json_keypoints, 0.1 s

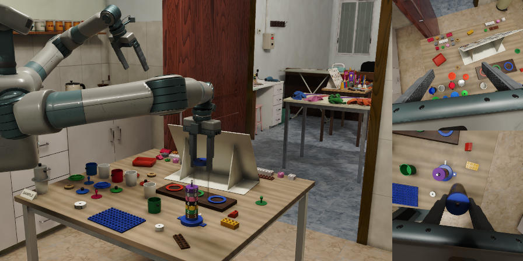R 656 -196 259, 0 0 -100, 52 -86 0, 56. L 590 395 561, 45 21 -87, 42 -91 0, 128. Base. Camera 81 -1469 710, 39 89 -23, 92 -40 1
{"right": {"points": [656.5, -195.7, 379.1, 636.9, -163.1, 259.2, 676.0, -228.0, 259.0]}, "left": {"points": [535.5, 369.5, 665.2, 621.2, 327.5, 561.4, 558.7, 461.6, 561.1]}, "base": [0.0, 0.0, 0.000]}

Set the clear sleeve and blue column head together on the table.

{"right": {"points": [654.4, -226.3, 319.2, 638.6, -196.1, 199.3, 669.9, -256.2, 199.1]}, "left": {"points": [535.3, 369.8, 665.2, 621.0, 327.8, 561.5, 558.4, 461.9, 561.0]}, "base": [-0.1, -0.1, 0.000]}
